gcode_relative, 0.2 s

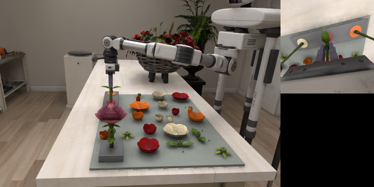R 872 -90 1038, 0 0 -100, -20 -98 0, 16. Base. Camera 1053 999 1381, -29 -90 -33, -96 29 4

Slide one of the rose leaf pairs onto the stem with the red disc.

G91 G1 X-0.1 Y0.0 Z-2.2 A0.0 B0.0 C0.0 S15.0
